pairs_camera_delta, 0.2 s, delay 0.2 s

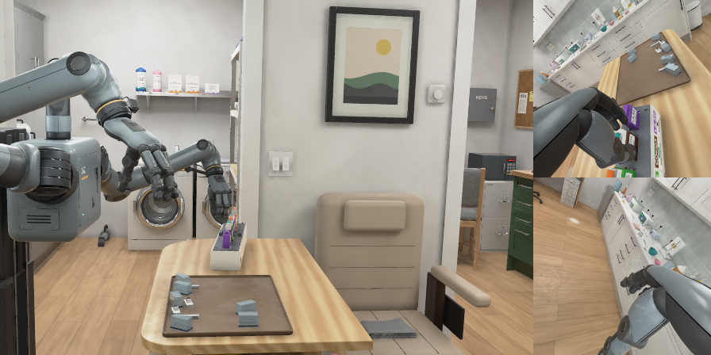R -227 21 1056, -3 99 14, 86 9 -51, 96, tips 17 -13 122, 29 106 123, 6 107 125, -18 107 121. L -174 125 2000, -1 99 11, -50 -10 86, 33, tips 17 -22 124, 26 -72 125, 6 -72 124, -13 -40 67. Base. Camera 1424, 3 -99 -13

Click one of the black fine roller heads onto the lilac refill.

R: position x=+0 y=+0 z=+0 thumb thumb_x=+0 thumb_y=+0 thumb_z=+0 | L: position x=-19 y=+38 z=-111 rotation rx=-1.5 ry=+24.9 rz=+3.5 thumb thumb_x=+0 thumb_y=+0 thumb_z=+0 index index_x=+0 index_y=+0 index_z=+0 middle middle_x=+0 middle_y=+0 middle_z=+0 ring ring_x=+0 ring_y=+0 ring_z=+0 | base forward=+0 left=+0 turn_left=+0.0
